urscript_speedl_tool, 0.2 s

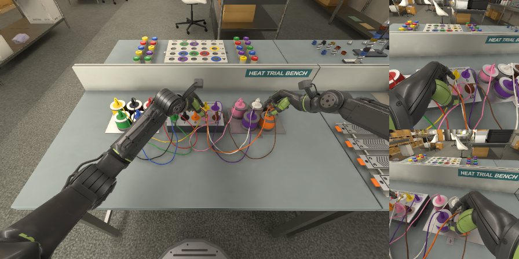R 282 476 500, -60 79 8, 10 -2 99, 16, tips 15 25 124, 15 69 126, 6 44 71, -10 40 63, -21 38 57. L 34 486 508, 61 78 9, 18 -3 -98, 30, tips 15 -16 124, 15 -77 125, 6 -44 74, -10 -40 66, -21 -39 59. Base. Head 0 50. Camera 591, 0 77 64, 100 0 0

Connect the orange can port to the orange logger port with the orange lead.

speedl(in_tool([-0.030, -0.012, 0.046, 0.00, 0.00, 0.00]), a=5) # right
rq_move(213) # right
set_thumb([0.000, 0.000, 0.000]) # right
set_index([0.000, 0.000, 0.000]) # right
set_middle([0.000, 0.000, 0.009]) # right
set_ring([0.000, -0.001, 0.006]) # right
set_little([0.000, 0.000, 0.000]) # right
speedl(in_tool([-0.028, 0.003, 0.047, 0.00, 0.00, 0.00]), a=5) # left
rq_move(176) # left
set_thumb([0.000, 0.000, 0.000]) # left
set_index([0.000, 0.000, 0.000]) # left
set_middle([0.000, 0.000, 0.000]) # left
set_ring([0.000, 0.000, 0.000]) # left
set_little([0.000, 0.000, 0.000]) # left
set_base([0.000, 0.000, 0.00])
set_head([0.00, 0.00])
